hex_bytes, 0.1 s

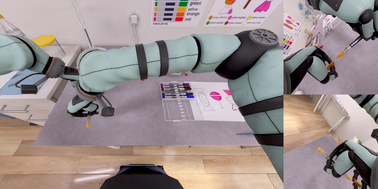R -180 314 120, 0 100 0, -98 0 -21, 0, tips 15 30 90, 15 47 91, 5 37 53. L -209 315 229, 0 100 0, -95 0 -31, 2, tips 14 -28 90, 15 -47 91, 5 -38 53. Base. Head 0 33. Camera 386, 0 84 55, 100 0 0

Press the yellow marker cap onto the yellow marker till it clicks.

7F88047FE8047F57B8FFF8008008008008008008008008008097F580580A7E780EFF8800800800800800800800800800800800800800800
